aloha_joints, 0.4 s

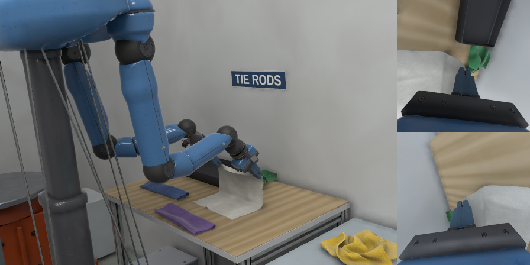R joints -8 0 102 -5 -64 -82, 568 -170 996, 61 0 -79, -79 0 -61, 2. L joints -23 4 97 -15 -66 -66, 568 68 996, 61 0 -79, 79 0 61, 3. Torso joints 845. Base. Camera -588 -1380 1544, 58 78 -22, 79 -61 -9
[-0.395, 0.070, 1.689, -0.256, -1.153, -1.151, 0.03, -0.132, -0.003, 1.772, -0.093, -1.120, -1.424, 0.02, 0.845, 0.000, 0.000, 0.000]

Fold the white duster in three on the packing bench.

[-0.363, 0.164, 1.490, -0.236, -1.074, -1.163, 0.00, -0.117, 0.092, 1.580, -0.081, -1.051, -1.433, 0.00, 0.846, 0.000, 0.000, 0.000]
